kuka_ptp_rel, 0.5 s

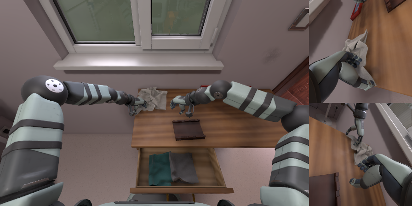R joints 97 46 81 104 49 4 -78, 523 -123 891, -1 1 -100, 70 71 0, 40, tips 12 13 104, 17 65 105, 3 66 105, -10 66 102. L joints 110 17 29 85 2 -6 -60, 582 89 812, 1 0 -100, -67 74 0, 64, tips 12 0 104, 18 -77 105, 4 -76 105, -11 -73 103. Torso joints 691. Base. Head 0 50. Camera 132 0 1420, 64 0 -77, 0 -100 0

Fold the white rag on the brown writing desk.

R: PTP_REL {A1 0.02, A2 0.02, A3 0.00, A4 0.08, A5 0.01, A6 0.04, A7 0.04}
R: GRIP(39.9)
L: PTP_REL {A1 2.72, A2 0.44, A3 0.07, A4 1.69, A5 0.84, A6 -0.80, A7 0.78}
L: GRIP(49.1)
L: SET_thumb({thumb_x 0.1, thumb_y -8.2, thumb_z 1.3})
L: SET_index({index_x 0.1, index_y 6.3, index_z 0.9})
L: SET_middle({middle_x 0.0, middle_y 4.8, middle_z 0.7})
L: SET_ring({ring_x 0.0, ring_y -0.9, ring_z 0.0})
